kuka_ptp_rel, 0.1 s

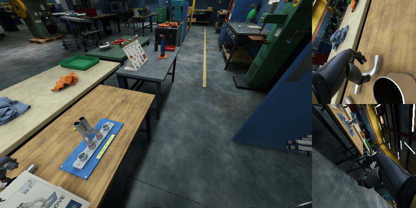R joints -5 116 -79 79 44 84 6, 259 -620 993, 53 9 -84, 44 82 36, 44, tips 15 17 124, 24 76 126, 6 76 125, -10 41 66, -21 39 59. L joints 44 90 -79 91 42 -29 52, 435 623 844, -6 19 -98, -95 -30 -1, 44, tips 14 -17 124, 24 -76 125, 7 -76 126, -10 -40 66, -21 -39 60. Torso joints 730. Base. Head -10 42. Camera 132 -14 1449, 73 -13 -67, -17 -98 0

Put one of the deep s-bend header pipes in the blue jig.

L: PTP_REL {A1 -0.30, A2 0.02, A3 -0.25, A4 -0.68, A5 0.51, A6 0.91, A7 -0.75}
L: GRIP(44.7)
